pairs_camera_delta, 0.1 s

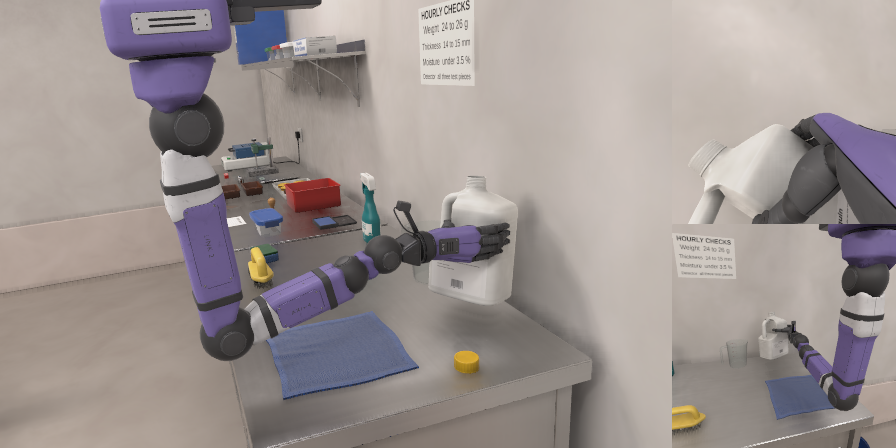R 300 1 1141, 56 -28 78, 83 10 -55, 93, tips 14 -9 122, 19 110 115, 2 111 120, -14 112 115, -30 104 97. Base. Camera 579, -8 -95 -29

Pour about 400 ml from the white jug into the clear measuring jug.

position x=-22 y=-5 z=+7 rotation rx=+2.5 ry=-0.1 rz=+1.5 grip=-4 thumb thumb_x=+6 thumb_y=+45 thumb_z=-2 index index_x=+1 index_y=-21 index_z=+6 middle middle_x=+2 middle_y=-12 middle_z=+2 ring ring_x=+0 ring_y=-6 ring_z=+2 little little_x=+1 little_y=-9 little_z=+5 | base forward=+0 left=+0 turn_left=+0.0
